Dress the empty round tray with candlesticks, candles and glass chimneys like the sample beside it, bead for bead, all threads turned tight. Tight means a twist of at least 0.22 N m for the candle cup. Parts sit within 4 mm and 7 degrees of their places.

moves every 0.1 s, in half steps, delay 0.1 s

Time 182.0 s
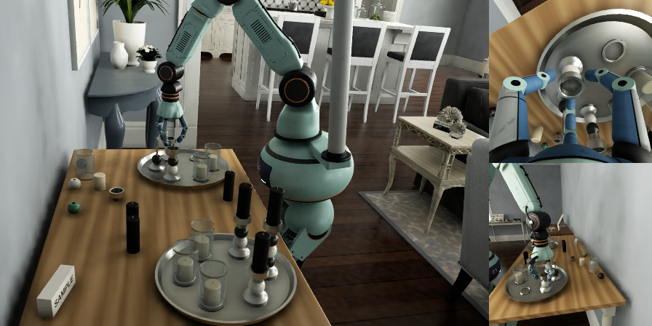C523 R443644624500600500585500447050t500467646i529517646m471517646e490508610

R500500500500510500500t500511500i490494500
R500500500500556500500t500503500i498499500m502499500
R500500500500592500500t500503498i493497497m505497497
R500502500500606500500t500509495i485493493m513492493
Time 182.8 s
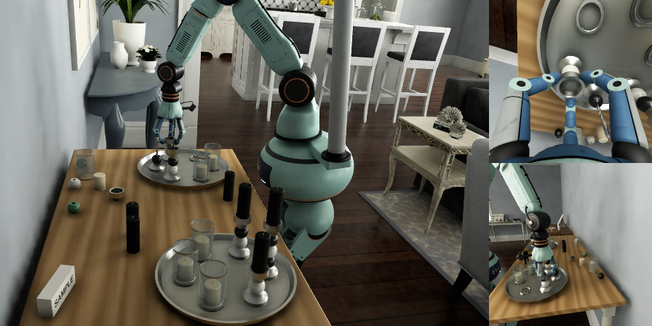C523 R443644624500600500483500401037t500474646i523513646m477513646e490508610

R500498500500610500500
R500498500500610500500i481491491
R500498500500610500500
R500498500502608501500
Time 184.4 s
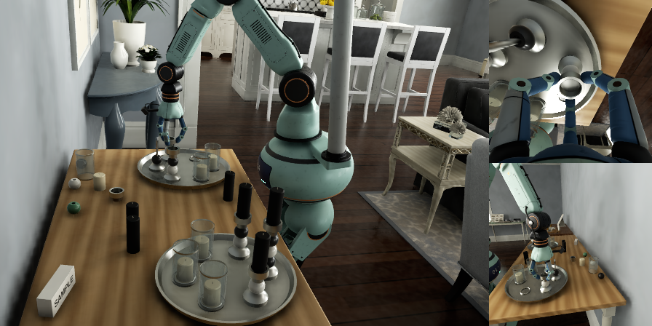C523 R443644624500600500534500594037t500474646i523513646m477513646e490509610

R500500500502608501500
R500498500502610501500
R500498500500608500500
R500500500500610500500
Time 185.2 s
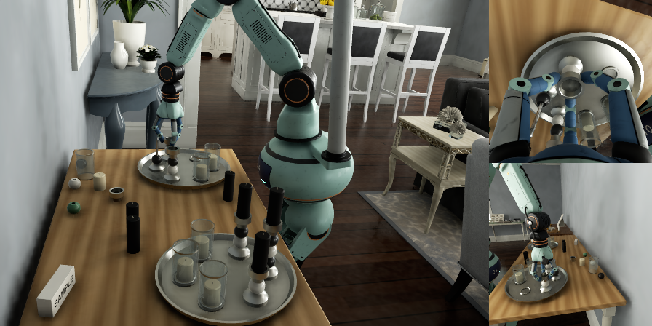C523 R443644624500600500600500491037t500474646i523513646m477513646e490509610

hold
R500498500500484500500t500507497i490495496m509494496
R500498500500464500500t500499500i499500500m501500500
R500498500500434500500t500498500i502501500m499501500
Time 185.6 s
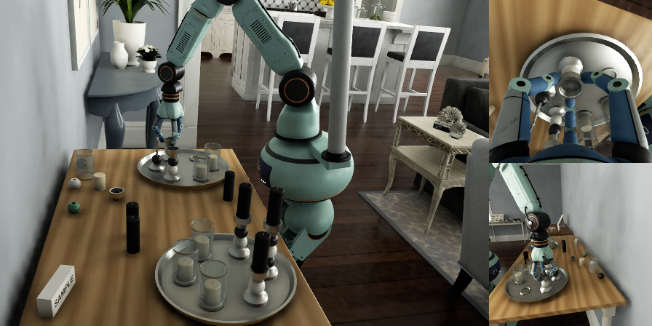C523 R443644624500600500600500504038t500473646i523514646m476513646e490509610

R500500500500410500500t500496500i504502500m497503500
R500500500500398500500t500496500i504501500
R500500500500398500500m498502500
R500500500500396500500i502501500m498501500
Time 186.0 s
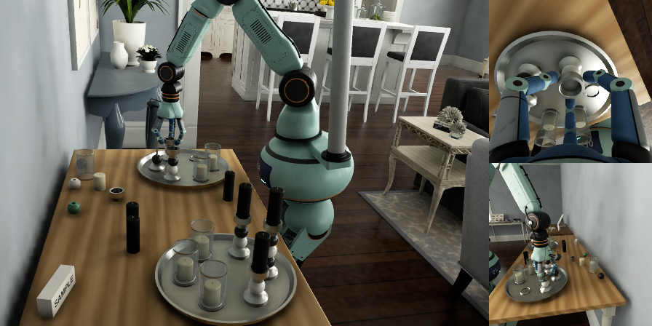C523 R443644624500600500572500570046t500469646i527515646m473515646e490508610

R500500500500398500500t500498500i502501500m498501500
R500500500500398500500
R500500500498396499500t500498501
R500500500498396499500
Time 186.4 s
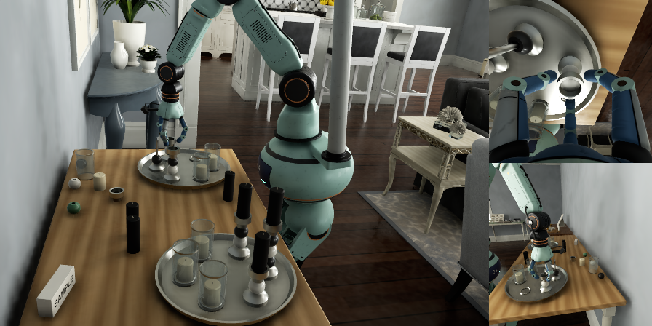C523 R443644624500600500501500600050t500467646i529516646m471516646e490508610

R500500500500398500500i501501500
R500500500500398500500
R500500500500398500500
R500500500500396500500
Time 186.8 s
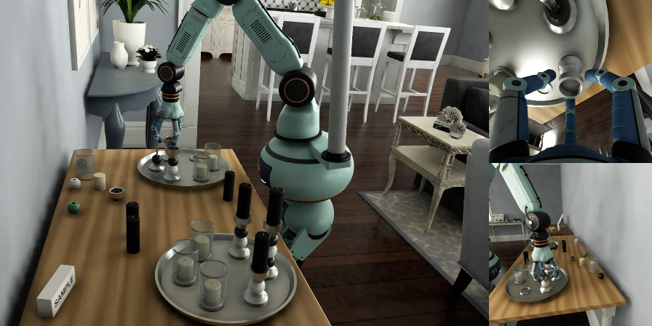C523 R443644624500600500431500573051t500466647i530517646m471516646e490508610

R500500500500396500500
R500500500500396500500
R500500500500398500500
R500500500501396498500
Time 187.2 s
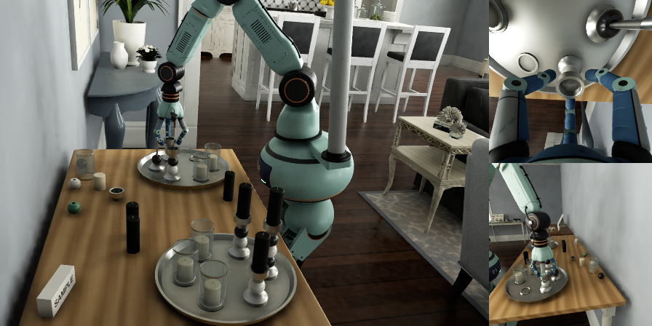C523 R443644624500600500400499503052t500466647i530517646m471516646e490508610

R500500500501398498500
R500500500498398499500
R500500500498396499500
R500500500500396500500
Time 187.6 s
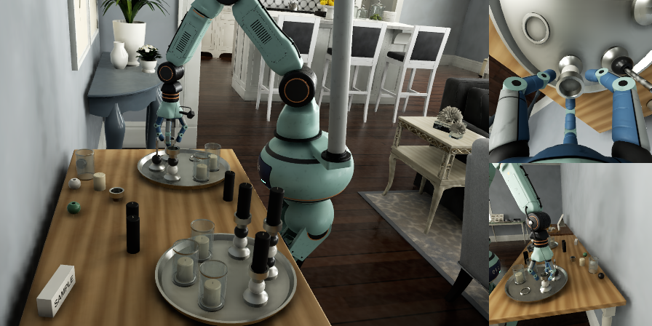C523 R443644624500600500427500432052t500466647i530517646m471516646e490509610

R500500500500396500500
R500500500500396500500
R500500500500396500500
R500500500500398500500
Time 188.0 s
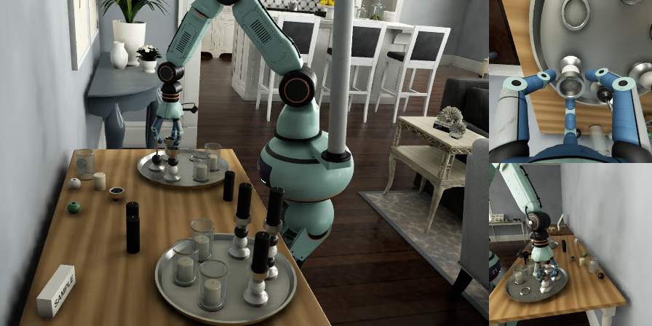C523 R443644624500600500496500400052t500466647i530517646m471516646e490508610

R500500500500396500500
R500500500500396500500
R500500500500398500500
R500500500500414500500
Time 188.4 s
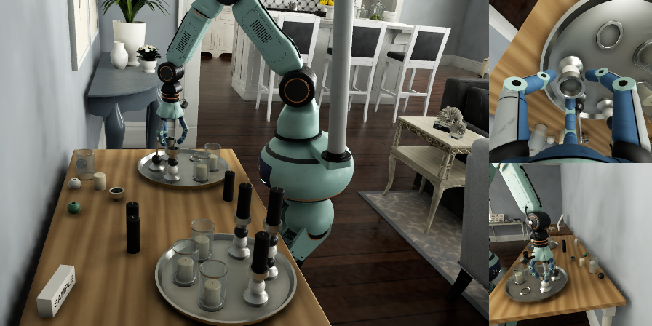C523 R443644624500600500567500426052t500466647i530517646m471516646e490508610

R500500500500436500500t500506500i495497501m504498501
Rt500512500i490494501m510495501
R500500500500508500500t500512500i490494500m510495500
R500500500500552500500t500502499i497498499m503498499
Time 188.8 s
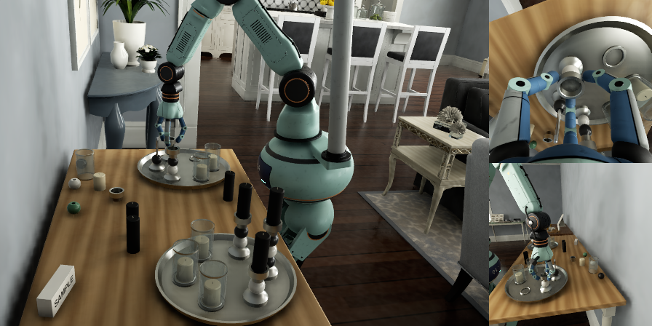C523 R443644624500600500583500444040t500473648i525514648m476515648e490508610

R500500500500586500500t500506496i490495495m509494495
R500502500500602500500t500513494i483491491m516489491
R500500500500604500500t500517493i479489489m520487489
R500498500500604500500m519488490
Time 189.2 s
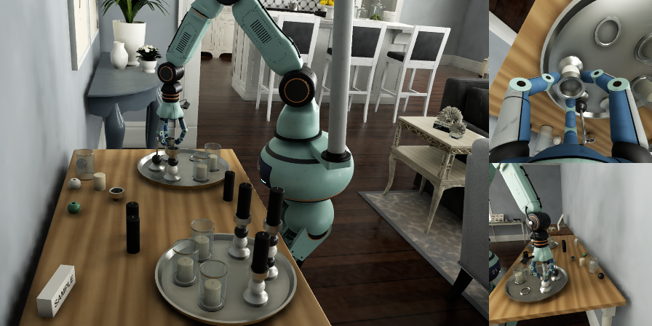C523 R443644624500600500527500404038t500473646i524513646m477513646e490509610

R500498500500602500500
R500498500500602500500
R500498500500602500500i481490491
R500498500500604500500
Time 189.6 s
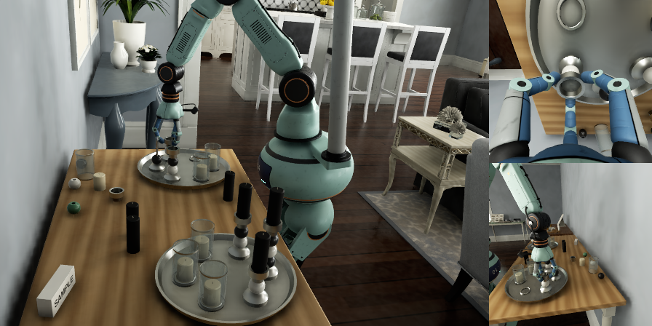C523 R443644624500600500451500413037t500474646i524513646m477513646e490509610

R500498500500602500500
R498498499500604500500
R498498499500604500500
R500498500502602501500
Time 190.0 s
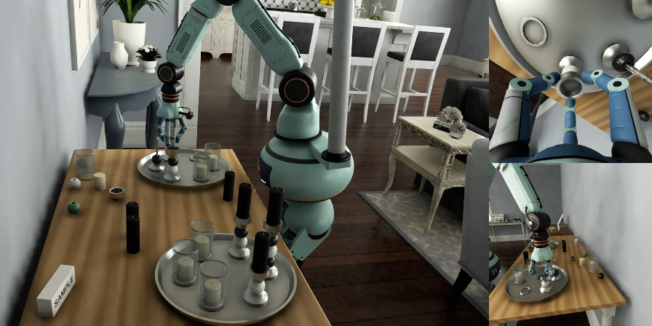C523 R443644624500600500404500471037t500473646i524513646m477513646e490509610

R500498500502604501500
R498498499500606500500
R498498499499604502500
R500498500502602501500
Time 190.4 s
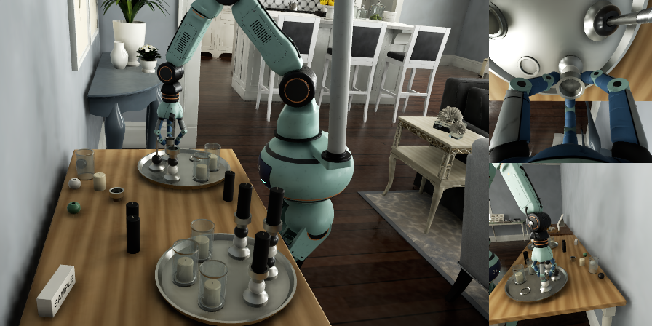C523 R443644624500600500412500547037t500473646i523513646m477513646e490509610

R500498500500598500500
R498498499500584500500
R498498499502568501500
R500498500502564501500
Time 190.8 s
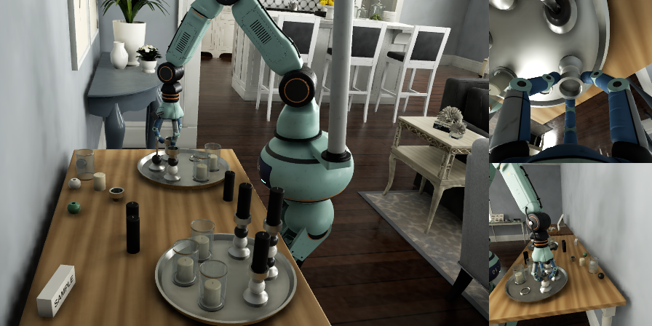C523 R443644624500600500457500591037t500474646i523513646m477513646e490509610

R500498500500562500500
R498498501500560500500
R498498501502560501500
R500498500502560501500
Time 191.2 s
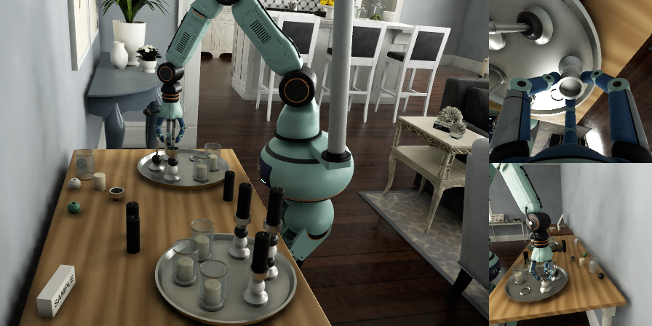C523 R443644624500600500502500600037t500474646i523513646m477513646e490509610

R500498500500562500500
R498498501500560500500
R498498501502560501500
R498498501502562501500m517487491
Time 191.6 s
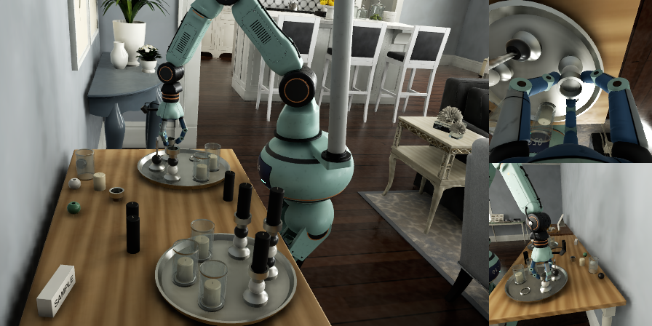C523 R443644623500600500546500589037t500473646i524512646m478515646e490509610

R499498502500558500500
R500498500500544500500i479494491m517483490
R500498500500530500500i478498491m516482490
R502498501500524500500
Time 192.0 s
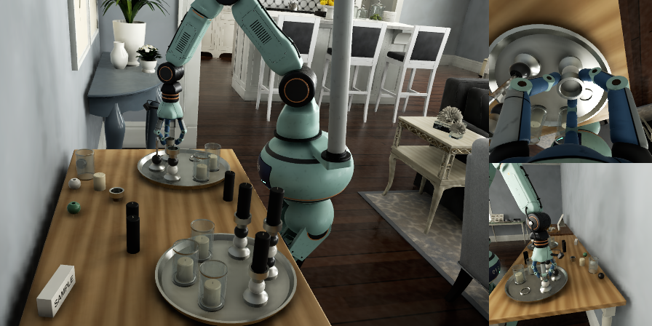C523 R443644623500600500572500569037t500475646i525509646m478516646e490509610

R502500501502522501500i477499491m515481490
R500500500502520501500
R500498500500520500500
R502500501500522500500i478498491m515480490
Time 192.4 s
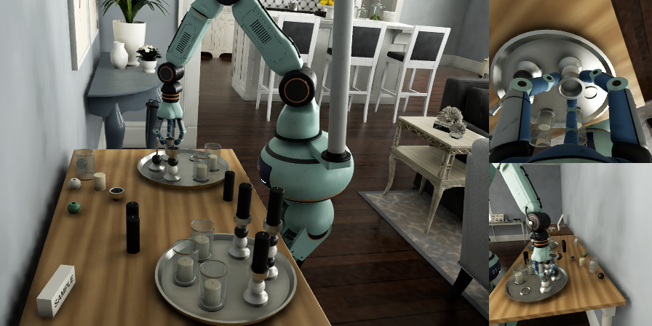C523 R443644624500600500582500558036t500474646i524511646m478516646e490509610

R500500500500522500500
R500500500500492500500i477499491m514479490
hold
hold
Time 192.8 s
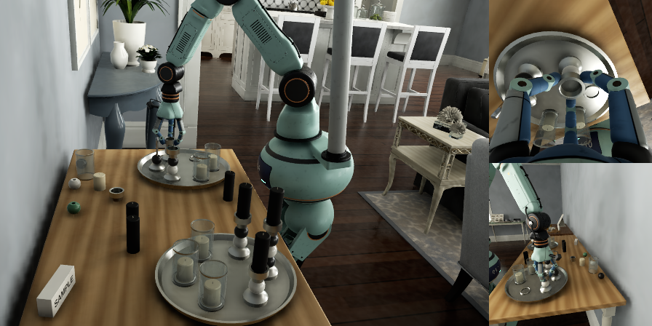C523 R443644624500600500582500558036t500474646i522514646m476513646e490509610

Ri480495492m516483491
hold
Rt500508497i490497496m509491496
Rt500499500i499500500m500499500
R500490500t500498500i502501500m498501500
R500472500t500496500i503502500m496502500
R492454493500492500500t500499500i501501500m499500500
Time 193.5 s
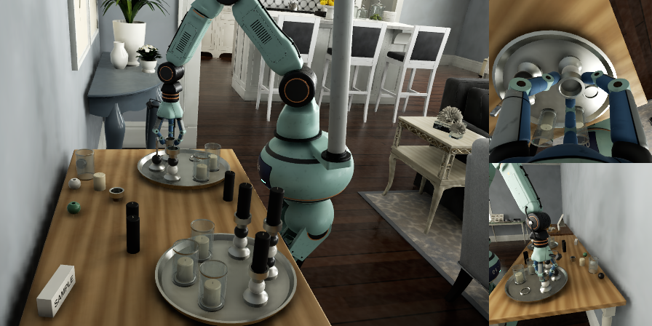C523 R443643624500600500582500557041t500472646i524515646m474514646e492507610

R480444482499476498500t500497500i502501500m498501500
R461446468499468498500t500495500i504502500m497502500
R443456452500466500500i505502500
R434472441500464500500
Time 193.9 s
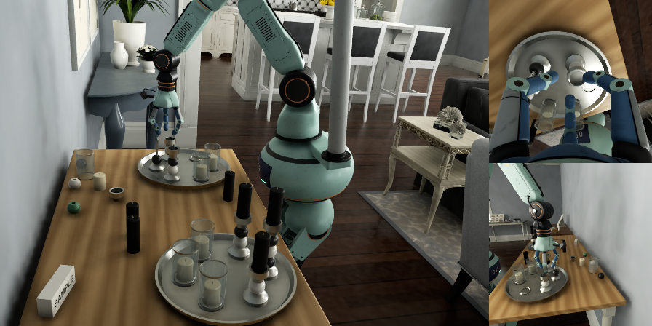C523 R437631618500600500570500571048t500468646i526517646m471516646e494504606

R432484434500464500500t500498500m499501500
R431492430500464500500
R437498431500466500500
R440502428498466501500
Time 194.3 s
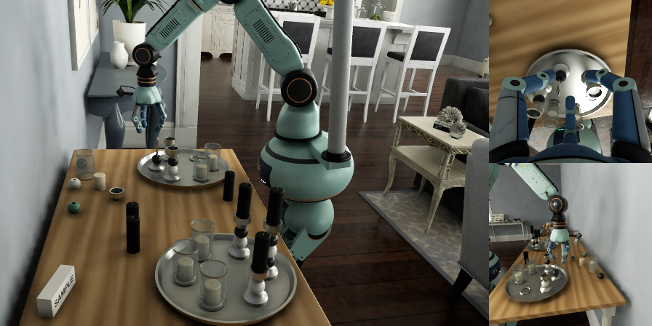C523 R422628604501600501548499588053t500465646i529518646m470517646e488510600

R443504423498466501500
R446508420500464500500
R451510419500464500500
R456514416499464502500
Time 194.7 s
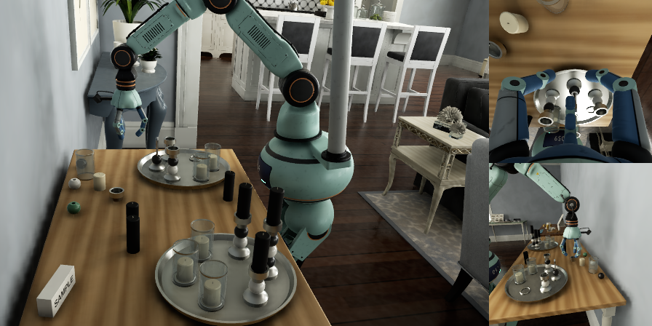C523 R410629586501600501523499597053t500465646i530518646m470517646e480518592

R463518414498466501500
R469524414498466501500
R473528415499466502500
R480534425500466500500
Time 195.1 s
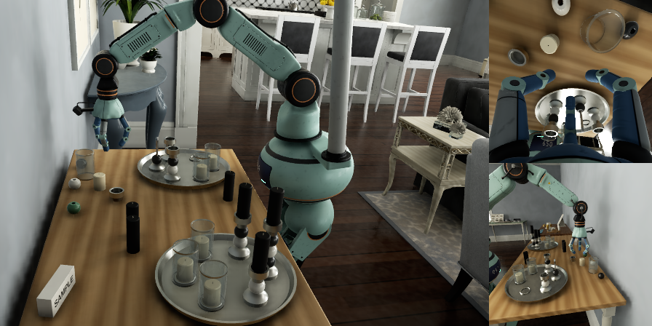C523 R402634567501600500497500600053t500465646i530518646m470517646e475528583

R484540441500464500500
R492540464498470501500
R496534486498482501500
R501522498
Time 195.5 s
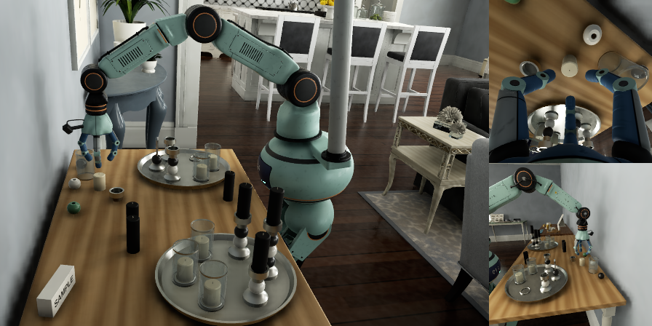C523 R399642556501600500473500596053t500465646i530518646m470517646e471536578

hold
R500502500
hold
hold
hold
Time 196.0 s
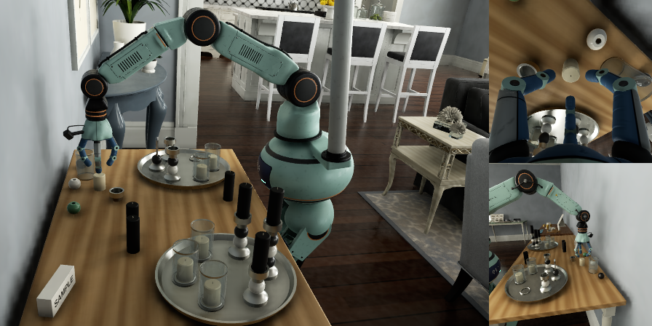C523 R399644556500600500472500596053t500465646i530518646m470517646e471537578

R499510502500498500500
R498522501
R498534501
R500538500
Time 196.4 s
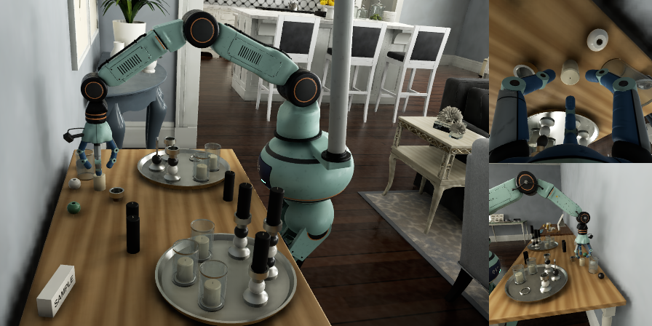C523 R399648557500600500471500596053t500465646i530518646m470517646e470539578

R500534500
R500526500t500505500i496497500m505497500
R500518500t500511500i491494500m510494500
R500508500t500511500m510494500
